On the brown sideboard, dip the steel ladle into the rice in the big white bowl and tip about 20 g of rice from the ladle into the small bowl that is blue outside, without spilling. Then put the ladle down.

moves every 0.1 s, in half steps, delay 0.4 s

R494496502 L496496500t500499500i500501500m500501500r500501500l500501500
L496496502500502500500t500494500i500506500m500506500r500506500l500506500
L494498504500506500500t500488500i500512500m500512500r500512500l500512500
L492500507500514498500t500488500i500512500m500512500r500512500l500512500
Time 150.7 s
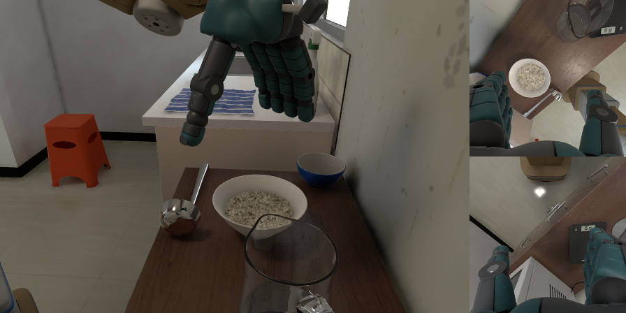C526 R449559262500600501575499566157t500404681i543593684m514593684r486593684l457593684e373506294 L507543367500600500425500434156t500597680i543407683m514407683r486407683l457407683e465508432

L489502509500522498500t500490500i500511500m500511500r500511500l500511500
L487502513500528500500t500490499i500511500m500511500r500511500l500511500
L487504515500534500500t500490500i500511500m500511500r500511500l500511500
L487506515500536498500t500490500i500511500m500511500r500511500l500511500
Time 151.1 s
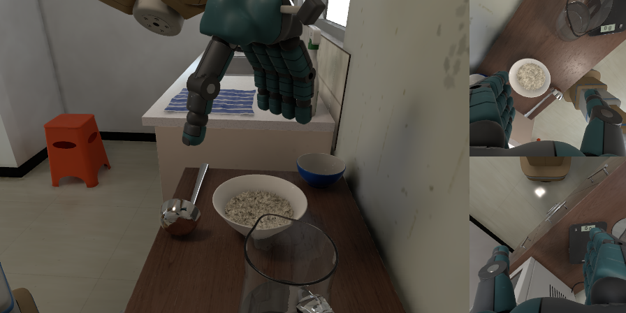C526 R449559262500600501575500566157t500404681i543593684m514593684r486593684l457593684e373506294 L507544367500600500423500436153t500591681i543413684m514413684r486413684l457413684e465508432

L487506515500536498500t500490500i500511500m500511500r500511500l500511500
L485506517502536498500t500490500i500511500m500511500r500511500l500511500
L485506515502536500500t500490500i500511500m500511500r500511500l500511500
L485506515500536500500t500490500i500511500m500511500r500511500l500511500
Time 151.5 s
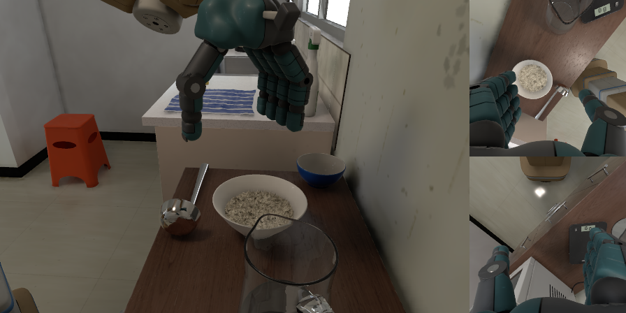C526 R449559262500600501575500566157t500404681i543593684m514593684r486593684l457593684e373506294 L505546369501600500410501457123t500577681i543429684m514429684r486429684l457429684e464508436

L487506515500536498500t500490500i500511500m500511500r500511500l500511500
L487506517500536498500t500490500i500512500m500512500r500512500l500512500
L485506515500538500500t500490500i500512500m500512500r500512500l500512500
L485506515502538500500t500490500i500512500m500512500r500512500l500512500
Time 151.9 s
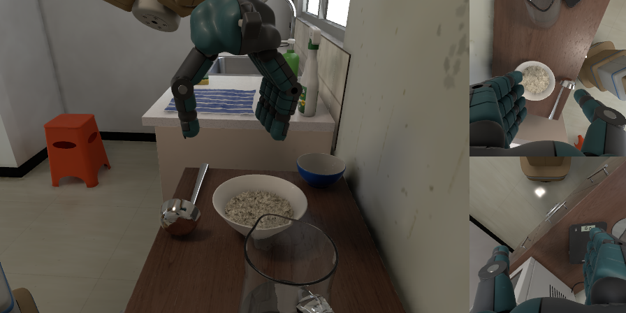C526 R449559262500600501575500566157t500404681i543593684m514593684r486593684l457593684e373506294 L503548372502600501401502483100t500567681i543442684m514442684r486442684l457442684e462508440

L487506515502536498500t500489500i500512500m500512500r500512500l500512500
L487506517500536498500t500489499i500513499m500513499r500513499l500513499
L485506515500536500500t500489499i500506499m500506499r500506499l500506499
L485506517502536500500t500488500i500506500m500506500r500506500l500506500
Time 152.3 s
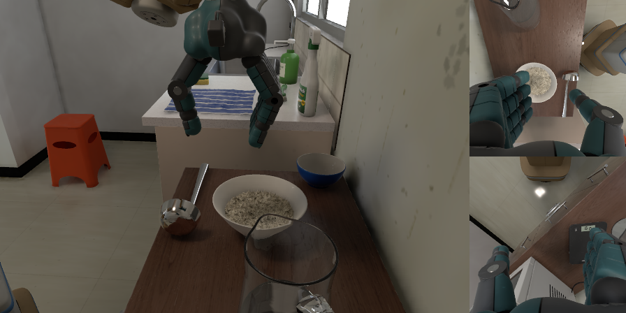C526 R449559262500600501575500566157t500404681i543593684m514593684r486593684l457593684e373506294 L500550376502600500401502512076t500557681i543456684m514456684r486456684l457456684e461506446

L487506515502536500500t500488500
L487506515502536498500t500488500i500503500m500503500r500503500l500503500
L485504515502536498500t500497499i500502499m500502499r500502499l500502499
L485504517502536500500t500491498i500505499m500505499r500505499l500505499
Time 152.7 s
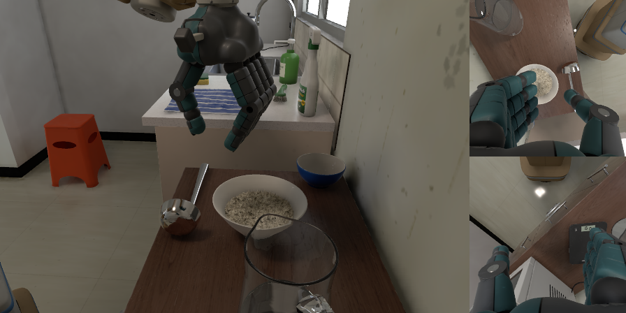C526 R449559262500600501575500566157t500404681i543593684m514593684r486593684l457593684e373506293 L498553379503600500408503539053t500546680i543468683m514468683r486468683l457468683e459504451

L485506517502536500500t500496500i500501500m500501500r500501500l500501500
L487506515500536498500t500494499i500501500m500501500r500501500l500501500
L487506515502536498500t500499501i500498501m500498501r500498501l500498501
L487506515502536500500
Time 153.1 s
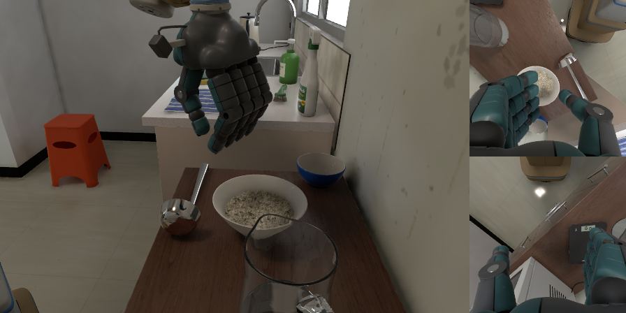C526 R449559262500600501575500566157t500404681i543593684m514593684r486593684l457593684e373506293 L496554381504600501420503561040t500537681i543471683m514471683r486471683l457471683e457502455

L487506517502536500500
L487504517502538500500i500499500m500499500r500499500l500499500
L485506515502538500500
L485506515502536498500
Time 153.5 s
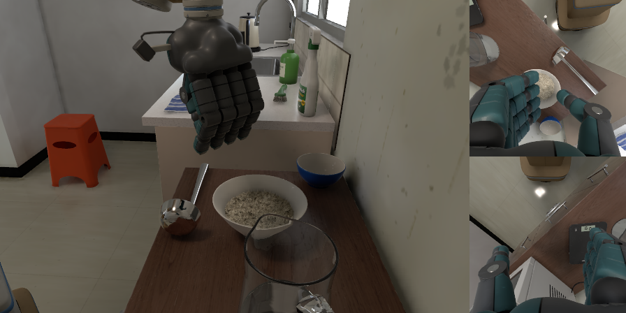C526 R449559262500600501575500566157t500404681i543593684m514593684r486593684l457593684e373506293 L493557385505600501443502582034t500532680i543472683m514472683r486472683l457472683e456499459

L485506517502536498500
L487506517502536500500
L487506515502536500500
L487504515502536500500
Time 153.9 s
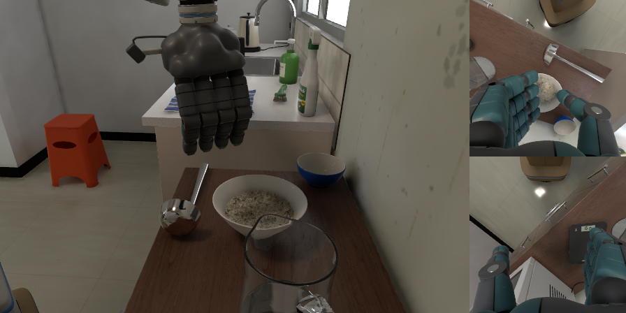C526 R449559262500600501575500566157t500404681i543593684m514593684r486593684l457593684e373506293 L491559388505600501469500595036t500533681i543471684m514471684r486471684l457471684e454497463

L485504515502536498500
L485506517502536498500
L485506517504536500500
L487506517504536500500
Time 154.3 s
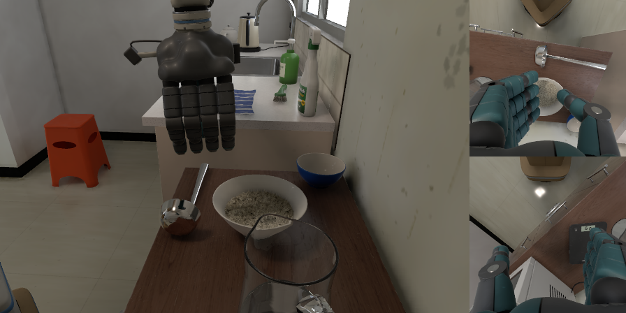C526 R449559262500600501575500566157t500404681i543593684m514593684r486593684l457593684e373506293 L489562391506600501493499600036t500533681i543471684m514471684r486471684l457471684e452493467

L487506517502538500500
L487504515502538498500
L485504515502536498500
L485506517504536500500
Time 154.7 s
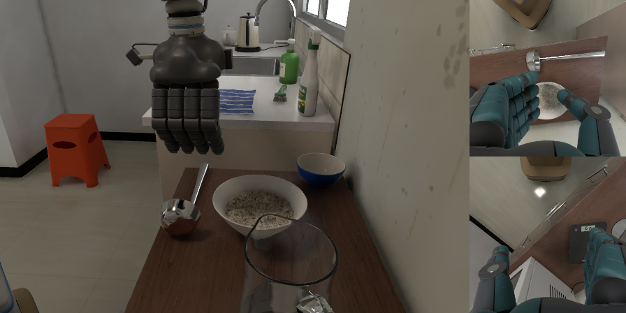C526 R449559262500600501575500566157t500404681i543593684m514593684r486593684l457593684e373506293 L487564394507600501521497598036t500533681i543471684m514471684r486471684l457471684e451489470

L487506517504536500500
L487506517502536500500
L487504515502536498500
L485504515504536498500
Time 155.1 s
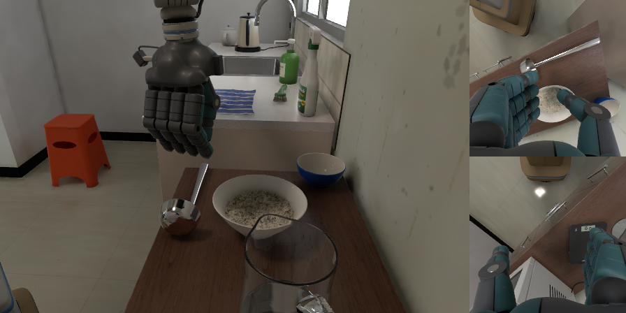C526 R449559262500600501575500566157t500404681i543593684m514593684r486593684l457593684e373506293 L484566397508600501551495586036t500533681i543471684m514471684r486471684l457471684e449485473

L485504517504536500500
L487504517504536500500
L487506517504536500500
L485506517504536500500
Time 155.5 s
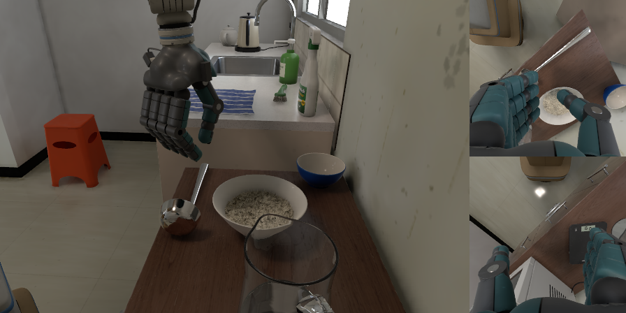C526 R449559262500600501575500566157t500404681i543593684m514593684r486593684l457593684e373506293 L482569400509600501573492568036t500533681i543471684m514471684r486471684l457471684e448481475

L485504517504538498500
L485504515504538498500
L487504515504536500500
L487506517504536500500
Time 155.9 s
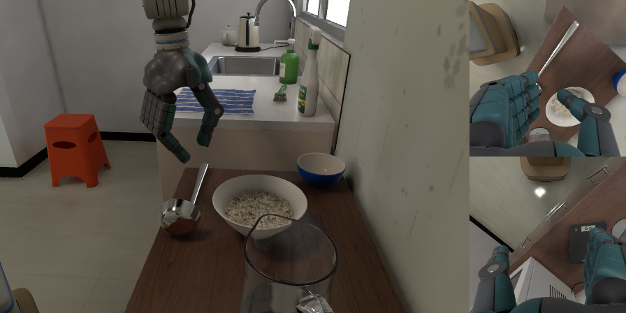C526 R449559262500600501575500566157t500404681i543593684m514593684r486593684l457593684e373506293 L480571404509600502589491545036t500533681i543471684m514471684r486471684l457471684e447478476

L487506517504536500500
L485504515504534500500
L487502513502530498500
L491500511502522498500
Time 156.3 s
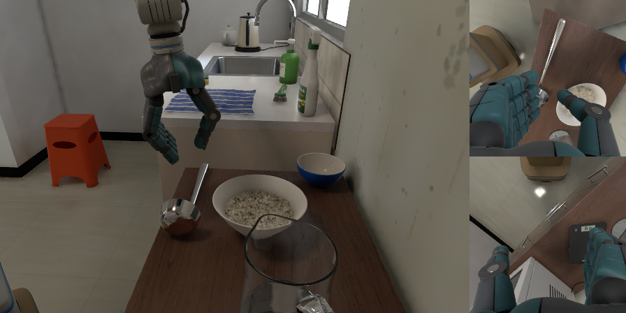C526 R449559262500600501575500566157t500404681i543593684m514593684r486593684l457593684e373506293 L478573407511599502598489518036t500533681i543471684m514471684r486471684l457471684e446475478

L493498509502514500500
hold
L496496504500502500500
hold
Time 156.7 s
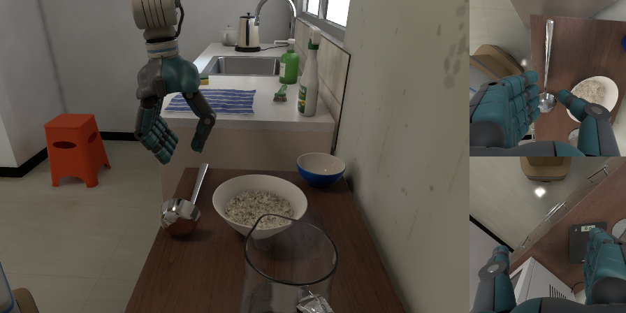C526 R449559262500600501575500566157t500404681i543593684m514593684r486593684l457593684e373505293 L475575409512599501599488493036t500533681i543471684m514471684r486471684l457471684e445472479

hold
L498496502
L496506500500500502500
L494522498500500504500
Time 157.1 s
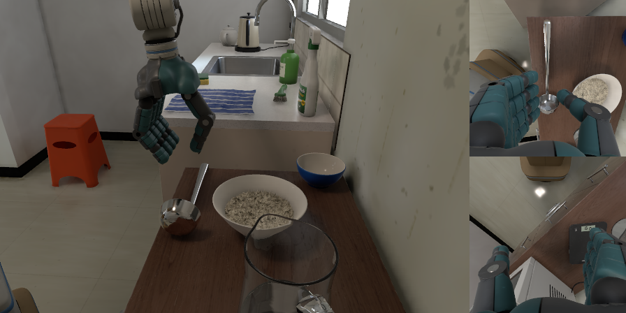C526 R449559262500600501575500566157t500404681i543593684m514593684r486593684l457593684e373505293 L475576410512599502599489488036t500533681i543471684m514471684r486471684l457471684e445471479

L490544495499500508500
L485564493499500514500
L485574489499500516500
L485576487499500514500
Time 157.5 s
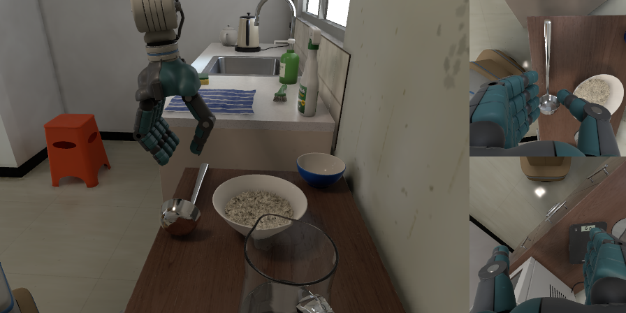C526 R449559262500600501575500566157t500404681i543593684m514593684r486593684l457593684e373505293 L475577410510599502599490488036t500533681i543471684m514471684r486471684l457471684e444474480

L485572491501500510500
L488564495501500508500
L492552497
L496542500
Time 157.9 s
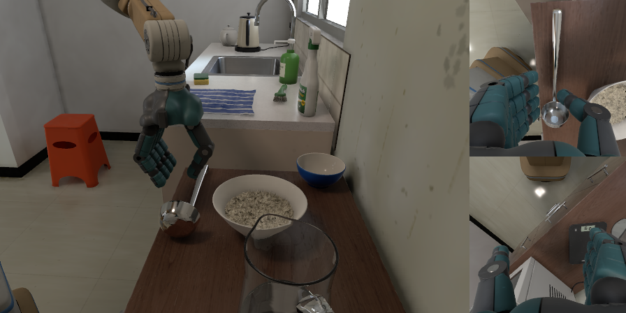C526 R449559262500600501575500566157t500404681i543593684m514593684r486593684l457593684e373506293 L473592408500600501599500488036t500533681i543471684m514471684r486471684l457471684e433504479

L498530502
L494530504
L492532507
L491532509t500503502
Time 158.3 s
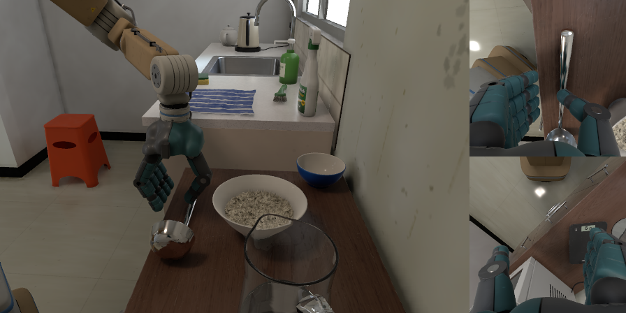C526 R449559262500600501575500566157t500404681i543593684m514593684r486593684l457593684e373506293 L471605407494600501599506488036t500533681i543471684m514471684r486471684l457471684e425522471

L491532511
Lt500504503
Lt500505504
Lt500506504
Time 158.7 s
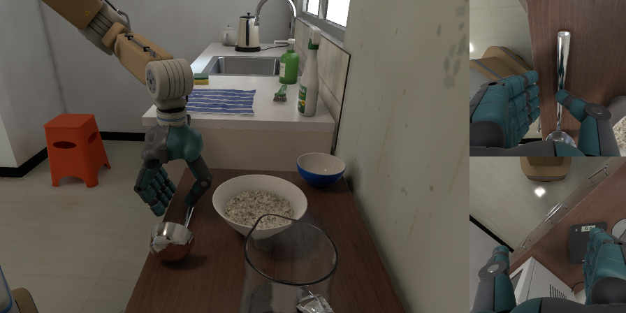C526 R449559262500600501575500566157t500404681i543593684m514593684r486593684l457593684e373505293 L472607406499600501599501487033t500530678i543471684m514471684r486471684l457471684e422525470

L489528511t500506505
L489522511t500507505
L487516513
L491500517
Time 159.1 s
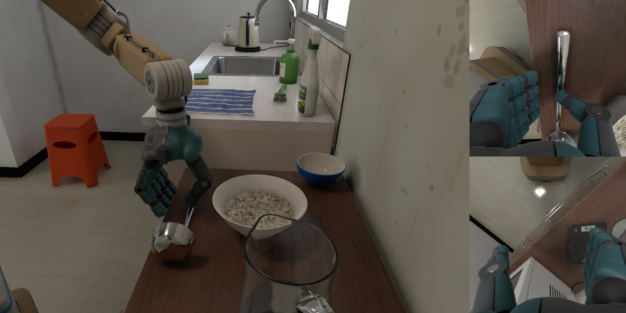C526 R449559262500600501575500566157t500404681i543593684m514593684r486593684l457593684e373504293 L472607406500600501599500487033t500529678i543471684m514471684r486471684l457471684e422525470

L490498527
L489498537t500502502
R494496500 L487500543t500501501
L488500547
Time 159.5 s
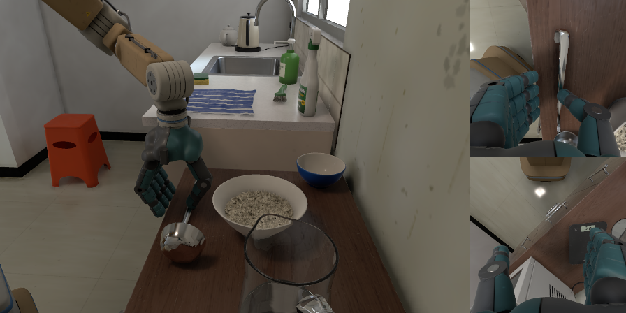C526 R449559262500600501575500566157t500404681i543593684m514593684r486593684l457593684e373505293 L472608406499600500599502487036t500533681i543471684m514471684r486471684l457471684e422525470

L490502547t500499500
L493502537
L494500529t500499499
Lt500499499
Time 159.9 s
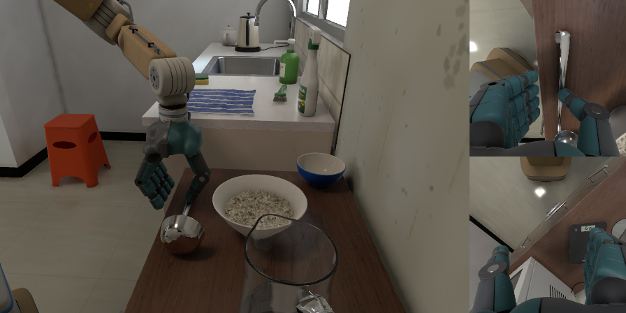C526 R449559262500600501575500566157t500404681i543593684m514593684r486593684l457593684e373505293 L470607413496600500599504487038t500535682i543471684m514471684r486471684l457471684e422519475

L495500510t500499499
L496500504t500499499
hold
L496498502
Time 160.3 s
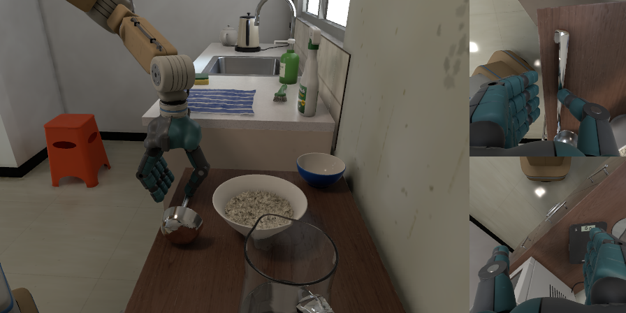C526 R449559262500600501575500566157t500404681i543593684m514593684r486593684l457593684e373505293 L469607419496600500599504487037t500533682i543471684m514471684r486471684l457471684e422513480

L496494502
L496488498
L497482490500498498500
L498478478500498494500
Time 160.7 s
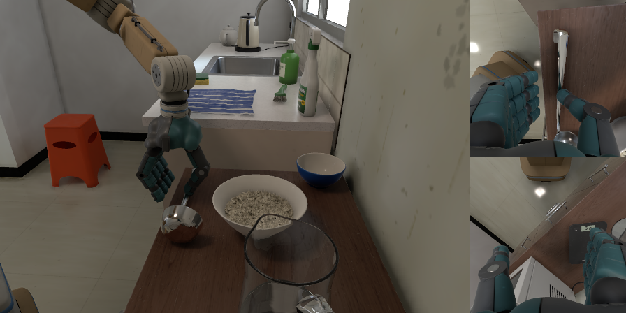C526 R449559262500600501575500566157t500404681i543593684m514593684r486593684l457593684e373505293 L469607420495600500599505488036t500532681i543471684m514471684r486471684l457471684e422512480

L497480464499498490500
L496486450499496486500
L498492444499496482500
L498494448499496484500
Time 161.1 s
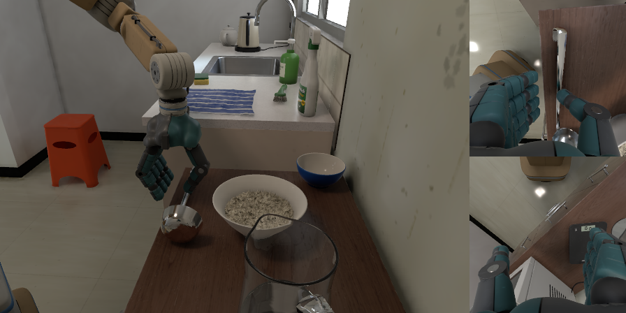C526 R449559262500600501575500566157t500404681i543593684m514593684r486593684l457593684e373505293 L469605418496600501599504489035t500532680i543471684m514471684r486471684l457471684e423512480

L497494462499496488500
L498496476499498492500
hold
hold
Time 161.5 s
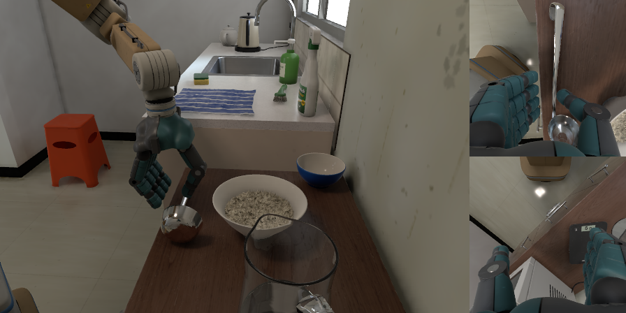C526 R449559262500600501575500566157t500404681i543593684m514593684r486593684l457593684e373505293 L469603408507600500599493491035t500532680i543471684m514471684r486471684l457471684e419519476

hold
hold
hold
L494496498
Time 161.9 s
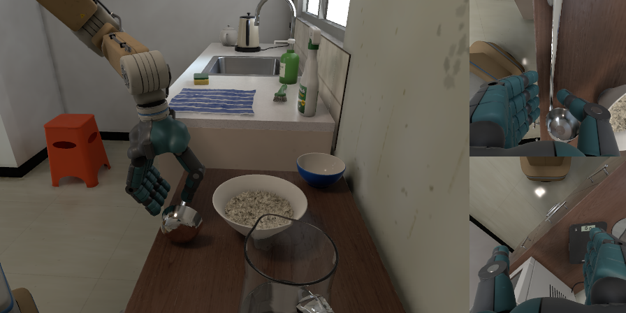C526 R449559262500600501575500566157t500404681i543593684m514593684r486593684l457593684e373505293 L470603403512599500599488492035t500532680i543471684m514471684r486471684l457471684e416526472

L494494500
L494494500
hold
hold
hold
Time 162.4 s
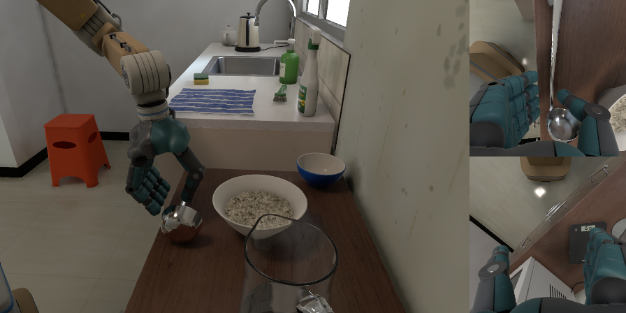C526 R449559262500600501575500566157t500404681i543593684m514593684r486593684l457593684e373505293 L469603403512599499599488492035t500532680i543471684m514471684r486471684l457471684e416526472

L498496496
L499496488
L498496478500498498500
L500494474
L504492472500498500500
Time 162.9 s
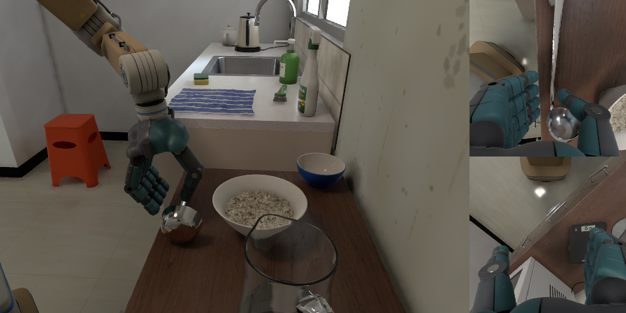C526 R449559262500600501575500566157t500404681i543593684m514593684r486593684l457593684e373505293 L469603403512599499599488492035t500532680i543471684m514471684r486471684l457471684e416526473

L508492475500498500500
L513490483
L517486493
L520480496
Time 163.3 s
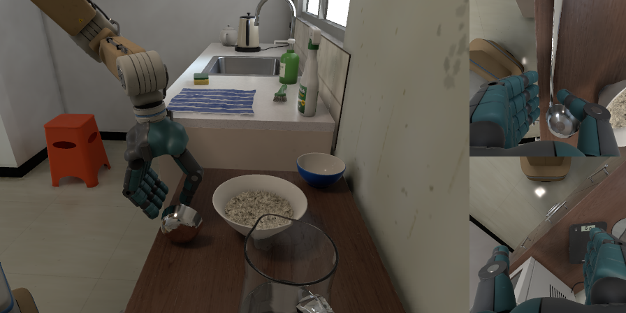C526 R449559262500600501575500566157t500404681i543593684m514593684r486593684l457593684e373505293 L469603399512599499599488493035t500532680i543471684m514471684r486471684l457471684e415530469

L520478498500500498500
L520480500
L518482499
L512484499
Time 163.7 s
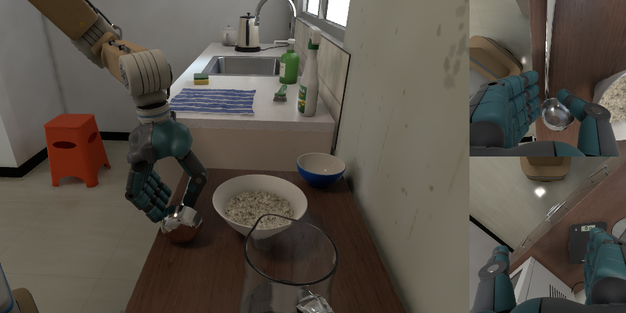C526 R449559262500600501575500566157t500404681i543593684m514593684r486593684l457593684e373505293 L472601395512599500599488494035t500532680i543471684m514471684r486471684l457471684e418532465

L506488500
L500494502500500498500
L498496502
hold
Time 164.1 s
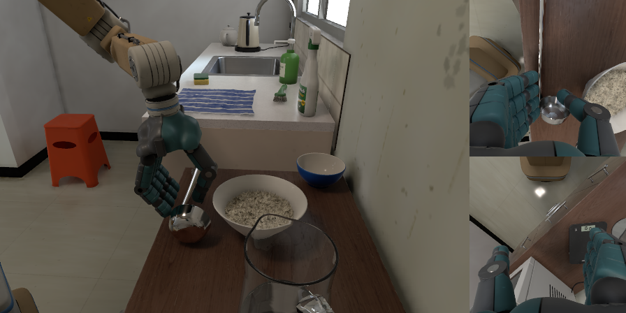C526 R449559262500600501575500566157t500404681i543593684m514593684r486593684l457593684e373505293 L477597395513599500599487494035t500532680i543471684m514471684r486471684l457471684e424528465

hold
L495496508
L493496519
L491498537500500504500
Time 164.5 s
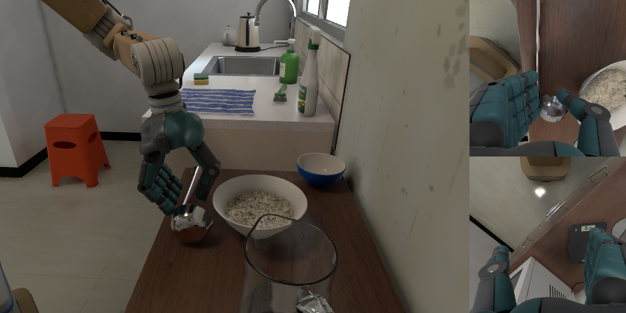C526 R449559262500600501575500566157t500404681i543593684m514593684r486593684l457593684e373505293 L479596395513599499599487494035t500532680i543471684m514471684r486471684l457471684e425527466

L490504551500502506500
L491516561501504512500
L493524563501506516500
L494530559501506516500
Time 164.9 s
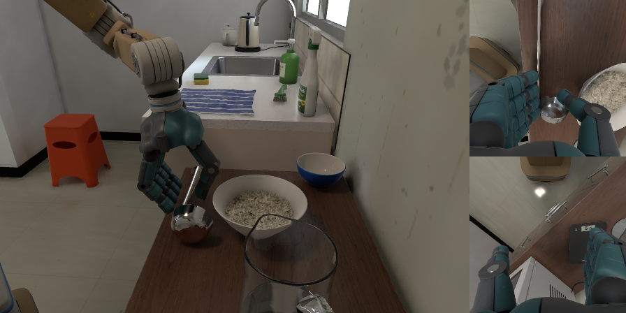C526 R449559262500600501575500566157t500404681i543593684m514593684r486593684l457593684e373505293 L478596397513599500599487494035t500532680i543471684m514471684r486471684l457471684e425525468

L494532551501506514500
L493532539501504510500
L496528524500502506500
L497522512
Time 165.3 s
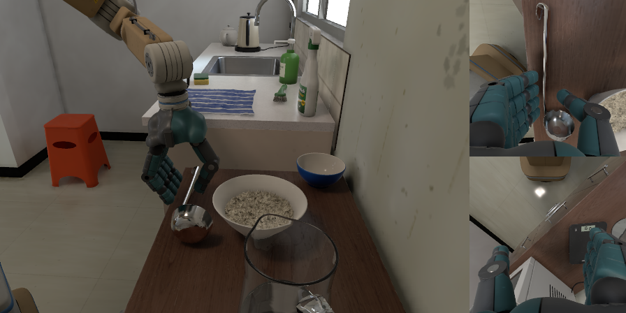C526 R449559262500600501575500566157t500404681i543593684m514593684r486593684l457593684e373505293 L477600409505600500600495491035t500532680i543471684m514471684r486471684l457471684e427515475

L498516504
L498510500
L496504500
hold
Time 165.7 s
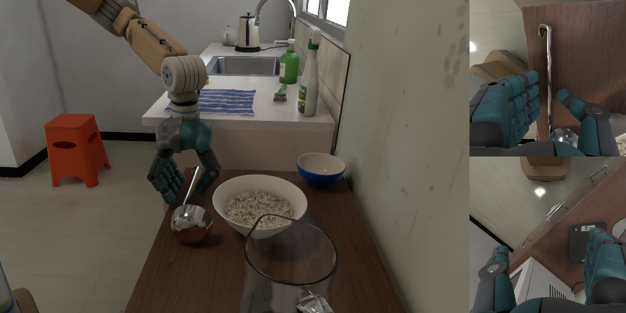C526 R449559262500600501575500566157t500404681i543593684m514593684r486593684l457593684e373505293 L476608417496600500599504488035t500532680i543471684m514471684r486471684l457471684e425515476

L496504500
hold
Lt500502501
Lt500499501i500503500m500503500r500503500l500503500
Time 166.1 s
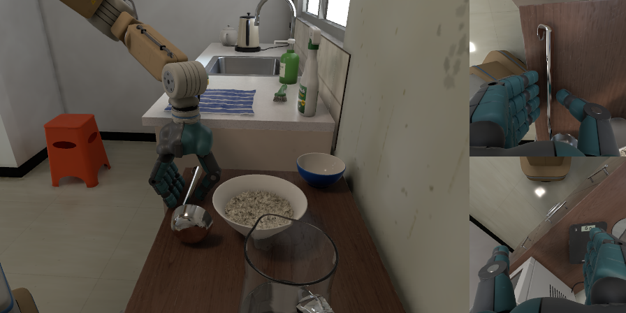C526 R449559262500600501575500566157t500404681i543593684m514593684r486593684l457593684e373505293 L476610418497600501599503488035t500531680i543471684m514471684r486471684l457471684e424517476

L494500500t500496501i500505500m500505500r500505500l500505500
L494498500i500505500m500505500r500505500l500505500
Lt500495500i500505500m500505500r500505500l500505500
L494498502t500495500i500505500m500505500r500505500l500505500
Lt500495500i500505500m500505500r500505500l500505500
Lt500495500i500505500m500505500r500505500l500505500
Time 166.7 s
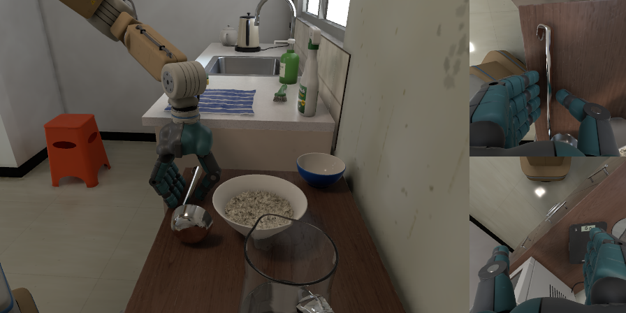C526 R449559262500600501575500566157t500404681i543593684m514593684r486593684l457593684e373505293 L476610418498600500599502488031t500531680i543473684m514473684r486473684l457473684e424517476

Lt500495500i500505500m500505500r500505500l500505500
Lt500495500i500505500m500505500r500505500l500505500
Lt500495500i500505500m500505500r500505500l500505500
Lt500495500i500505500m500505500r500505500l500505500
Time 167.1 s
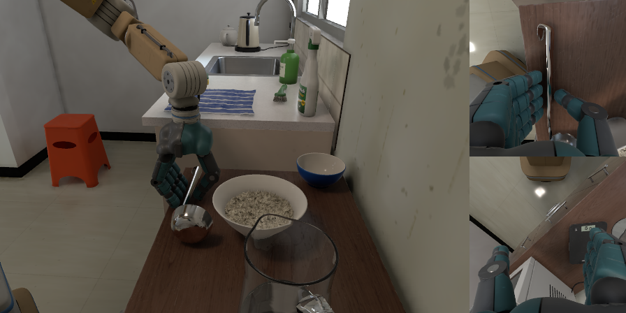C526 R449559262500600501575500566157t500404681i543593684m514593684r486593684l457593684e373505293 L476610418497600500599503488022t500527680i543479684m514479684r486479684l457479684e424517476

Lt500495500i500505500m500505500r500505500l500505500
Lt500495500i500505500m500505500r500505500l500505500
Lt500499500i500501500m500501500r500501500l500501500
Lt500492496i500503498m500503498r500502498l500502498
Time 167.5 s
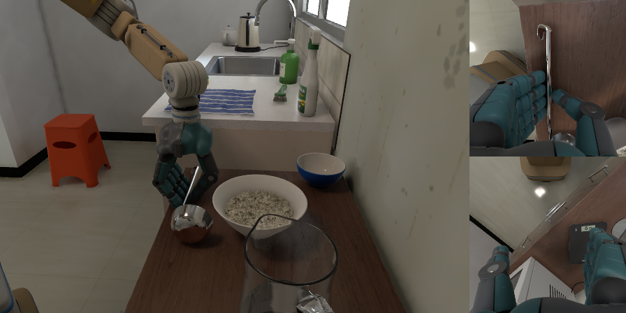C526 R449559262500600501575500566157t500404681i543593684m514593684r486593684l457593684e373505293 L476610418497600500599503488011t500522680i543485684m514485684r486485684l457485684e424517476

Lt500483492i500506497m500506497r500506497l500505497
Lt500478489i500509496m500509496r500509496l500508496
hold
L494492498t500482492l500508497
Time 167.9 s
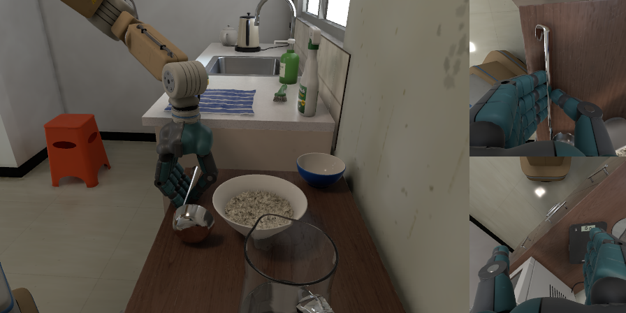C526 R449559262500600501575500566157t500404681i543593684m514593684r486593684l457593684e373505293 L476610418497600500599503488005t500520681i543489684m514489684r486489684l457489684e424517476

L490486497
L486476495500500502500
L481468489498498504500
L478458480497496508500
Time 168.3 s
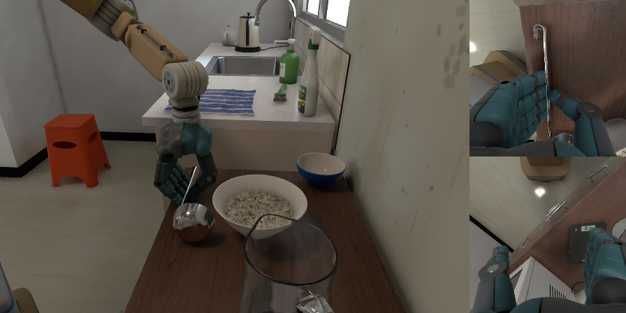C526 R449559262500600501575500566157t500404681i543593684m514593684r486593684l457593684e373505293 L476610418497600500599503488000t500516678i543491683m514491683r486491683l457491683e424517476

L480452469495494512500
L485446461492490521500
L491446457488486527500
L497448458486484529500
